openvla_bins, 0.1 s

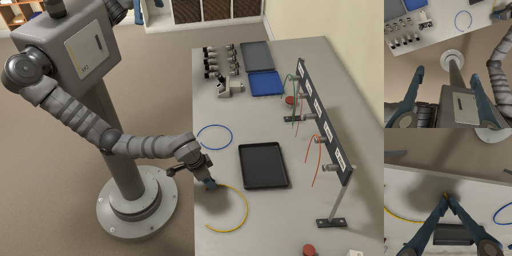R 70 202 1102, 37 58 73, -33 -65 69, 2. L -152 -413 1090, 10 69 71, -44 68 -59, 124. Camera 1752, -11 -69 -71

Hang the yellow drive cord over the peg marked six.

121 120 136 128 128 128 0 128 128 128 128 128 128 255
